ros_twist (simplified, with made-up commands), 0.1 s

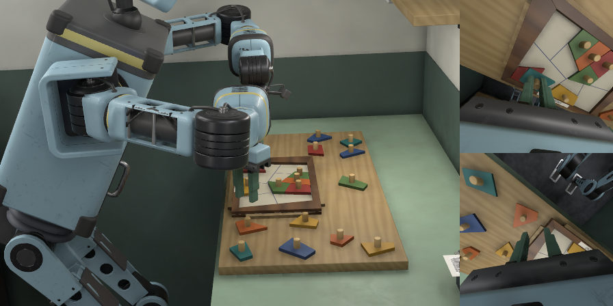R 359 -167 90, 0 1 -100, -71 70 1, 31. L 400 101 91, 0 0 -100, 21 -98 0, 13. Base. Camera 324 -1715 799, 0 93 -37, 100 -2 -6

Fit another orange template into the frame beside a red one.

right_twist: {linear: {x: -0.007, y: -0.103, z: -0.032}, angular: {x: -0.01, y: -0.02, z: -0.62}}
right_gripper: {position: 0.031}
left_twist: {linear: {x: -0.062, y: -0.104, z: -0.049}, angular: {x: -0.02, y: 0.00, z: 0.49}}
left_gripper: {position: 0.006}
cmd_vel: {linear: {x: 0.000, y: 0.000}, angular: {z: 0.00}}
